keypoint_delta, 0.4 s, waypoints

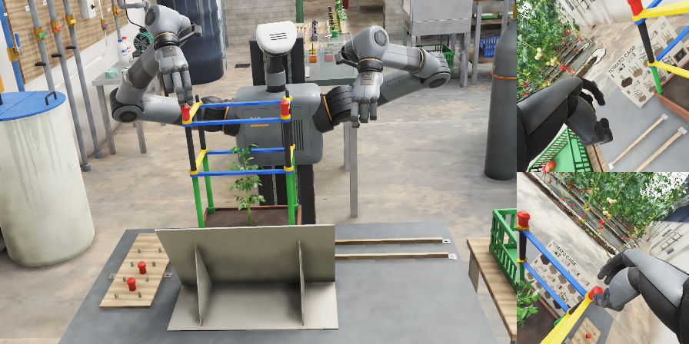R -215 394 1376, 8 99 -12, 19 -13 -97, 29, tips 16 24 124, 26 69 125, 6 69 125, -13 40 64. L 229 510 1404, 1 100 0, 27 0 96, 14, tips 17 -25 107, 26 -68 109, 6 -43 75, -13 -40 67. Base. Camera 910, -3 40 91, 100 8 0

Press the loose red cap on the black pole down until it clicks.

R499500500503500491499502509t501506500i500496499m500495500r500500503 L499500500502499505499499497t500501500i500500500m500500499r500500500 B500500500
